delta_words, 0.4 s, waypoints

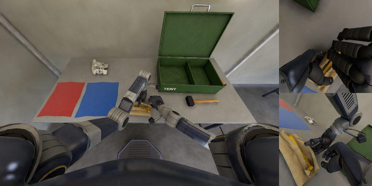R 85 625 311, -15 93 34, -37 -37 85, 10, tips 15 35 124, 21 60 126, 4 59 125, -12 57 122, -28 60 109. L 8 656 320, -33 62 -72, -26 -79 -56, 68, tips 15 -5 124, 21 -88 126, 4 -88 125, -13 -89 122, -28 -90 109. Base. Head 0 57. Camera 705, 0 84 54, 100 0 0

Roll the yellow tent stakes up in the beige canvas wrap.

R right 5 up 3 tipaway 0 open 15t500491500i500508499m500509500r500511500l500511500 L left 3 up 5 away 10 tipaway 1 ccw 1 open 8t500505500i500496500m500496500r500496500l500496499 E501500
